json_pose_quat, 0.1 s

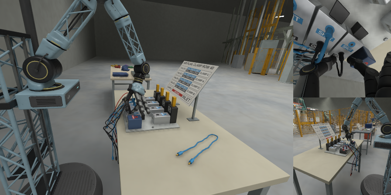R 523 -35 949, -29 -32 -90, 60 -79 9, 29, tips 0 -28 176, 30 123 158, 0 24 178, -30 122 159. Base. Camera 417 -839 1309, 24 92 -32, 97 -23 5
{"arm": {"position": [0.523, -0.035, 0.949], "rotation": [0.110, 0.927, 0.301, -0.194], "gripper": 0.029, "thumb": [0.000, -0.028, 0.176], "index": [0.030, 0.123, 0.158], "middle": [0.000, 0.024, 0.178], "ring": [-0.030, 0.122, 0.159]}, "base": [0.000, 0.000, 0.000]}

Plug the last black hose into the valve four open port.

{"arm": {"position": [0.527, -0.031, 0.965], "rotation": [0.113, 0.927, 0.301, -0.194], "gripper": 0.028, "index": [0.030, 0.125, 0.157], "ring": [-0.030, 0.125, 0.157]}}
